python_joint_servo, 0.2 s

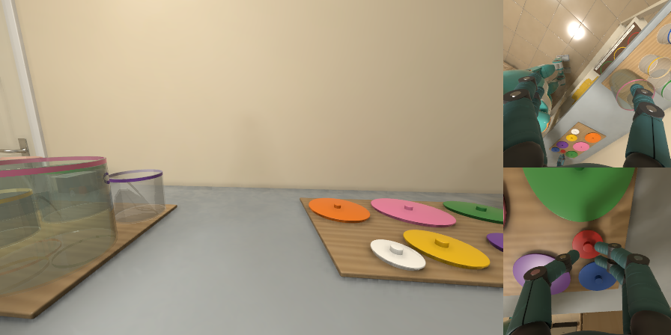R joints 64 124 -114 71 -39 57 -110, 89 -776 921, -3 0 -100, -65 -76 2, 22, tips 0 -20 145, 12 19 147, -12 19 146. L joints 134 79 -83 94 -55 113 44, 388 268 1271, 0 0 -100, 100 -8 0, 126, tips 0 75 145, 12 -74 147, -12 -74 147. Torso joints 474. Base. Head -35 10. Camera 184 -53 1083, 81 -56 -18, -57 -82 0
right.servo_j([1.111, 2.167, -1.987, 1.238, -0.684, 0.999, -1.921])
right.gripper.move(0.022)
right.move_thumb(0.000, -0.020, 0.145)
right.move_index(0.012, 0.019, 0.147)
right.move_middle(-0.012, 0.019, 0.146)
left.servo_j([2.336, 1.384, -1.444, 1.635, -0.966, 1.967, 0.775])
left.gripper.move(0.126)
left.move_thumb(0.000, 0.075, 0.145)
left.move_index(0.012, -0.074, 0.147)
left.move_middle(-0.012, -0.074, 0.147)
torso.move(0.474)
base.move(0.000, 0.000, 0.000)
head.move(-0.611, 0.176)

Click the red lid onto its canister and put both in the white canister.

right.servo_j([1.108, 2.150, -2.009, 1.237, -0.665, 0.975, -1.909])
